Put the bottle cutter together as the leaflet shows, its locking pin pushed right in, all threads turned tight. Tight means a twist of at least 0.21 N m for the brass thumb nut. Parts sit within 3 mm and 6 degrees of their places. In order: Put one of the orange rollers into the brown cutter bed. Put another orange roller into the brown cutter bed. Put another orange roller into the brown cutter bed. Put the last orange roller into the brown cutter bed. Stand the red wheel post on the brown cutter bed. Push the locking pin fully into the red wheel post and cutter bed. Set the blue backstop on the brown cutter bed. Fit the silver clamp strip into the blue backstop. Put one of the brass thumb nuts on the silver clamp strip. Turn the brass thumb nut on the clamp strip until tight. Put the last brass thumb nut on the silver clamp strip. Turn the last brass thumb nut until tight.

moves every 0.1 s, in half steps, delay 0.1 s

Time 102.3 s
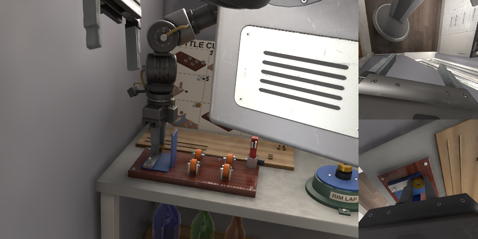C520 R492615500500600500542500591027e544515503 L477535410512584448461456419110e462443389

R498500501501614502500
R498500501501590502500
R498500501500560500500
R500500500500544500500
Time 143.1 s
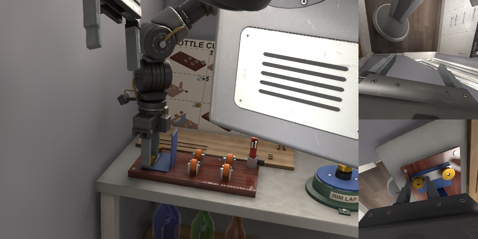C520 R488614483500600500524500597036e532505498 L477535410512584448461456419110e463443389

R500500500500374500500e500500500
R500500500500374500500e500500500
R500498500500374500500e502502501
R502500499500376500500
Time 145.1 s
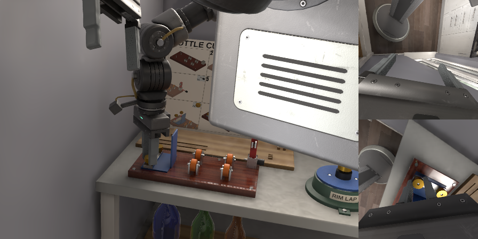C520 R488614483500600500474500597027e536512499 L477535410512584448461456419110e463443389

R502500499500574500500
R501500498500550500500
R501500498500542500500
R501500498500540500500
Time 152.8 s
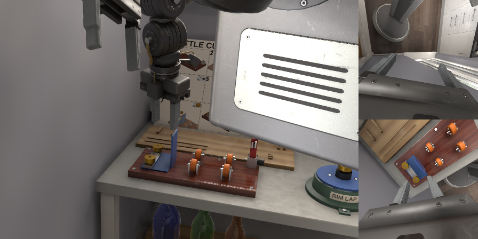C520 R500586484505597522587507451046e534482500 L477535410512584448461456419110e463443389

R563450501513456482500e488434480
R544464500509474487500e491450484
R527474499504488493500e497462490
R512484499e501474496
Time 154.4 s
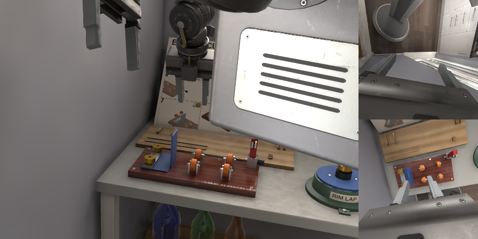C520 R512575484508594533597500477046e532469497 L477535410512584448461456419110e463443389

done
